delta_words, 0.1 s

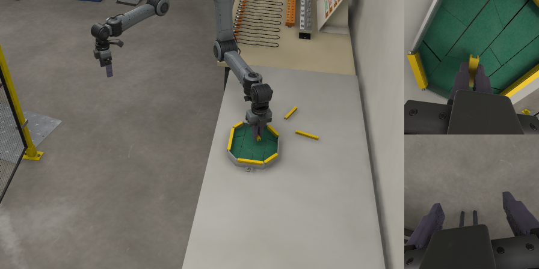R -473 1242 1910, 0 100 0, -46 0 89, 94. L 236 1231 1407, 1 100 0, -96 1 -29, 12. Base. Camera 1301, 0 66 75, 100 -1 0

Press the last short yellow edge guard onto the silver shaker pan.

R right 0 L left 55 near 46 ccw 6 close 12 B500500500
